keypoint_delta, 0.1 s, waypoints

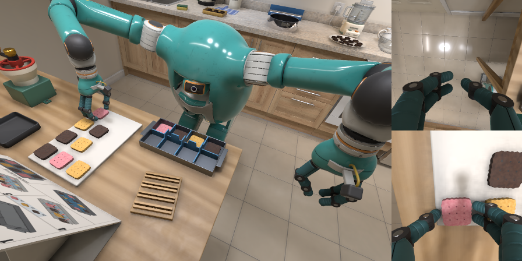R -320 482 575, 0 100 -1, -38 -1 -92, 50, tips 0 -35 146, 12 33 146, -12 33 146. L 287 358 205, 11 99 -4, -91 11 41, 12, tips 0 15 145, 12 -14 146, -12 -14 146. Base. Camera 510, 6 69 72, 100 -8 0

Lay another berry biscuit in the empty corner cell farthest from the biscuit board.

R500502500494499487507500517t500501500i500495500m500495500 L499500500t500500500i500501500m500501500 B500500500
